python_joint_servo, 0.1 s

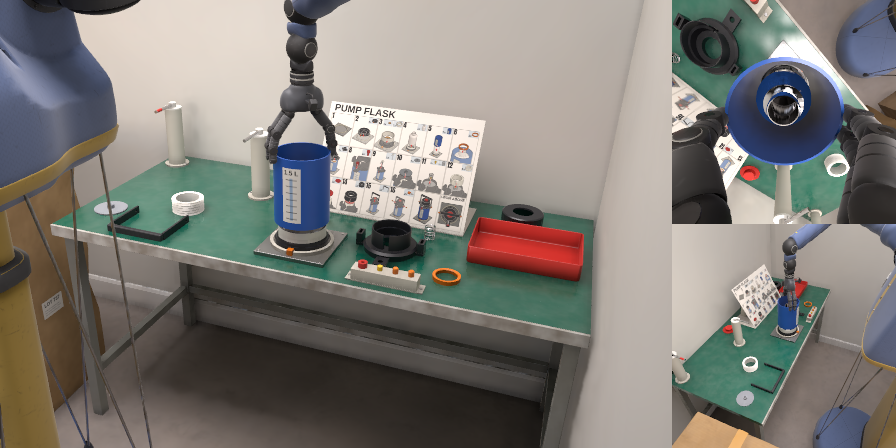R joints 103 50 -125 113 -64 -2 19, 673 -340 275, 1 0 -100, -65 76 -1, 141, tips 0 -82 178, 15 81 179, -15 82 179. Torso joints 874. Base. Camera -837 -968 846, 85 30 -43, 34 -94 2
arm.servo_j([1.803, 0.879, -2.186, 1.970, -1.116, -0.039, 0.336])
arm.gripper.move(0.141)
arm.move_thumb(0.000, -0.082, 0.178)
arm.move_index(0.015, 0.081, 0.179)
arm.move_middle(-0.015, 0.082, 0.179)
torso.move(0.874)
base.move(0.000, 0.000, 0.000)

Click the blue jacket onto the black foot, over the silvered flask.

arm.servo_j([1.746, 0.882, -2.165, 1.952, -1.101, -0.076, 0.319])
arm.gripper.move(0.126)
arm.move_thumb(0.000, -0.050, 0.182)
arm.move_index(0.015, 0.054, 0.183)
arm.move_middle(-0.015, 0.055, 0.183)
torso.move(0.873)
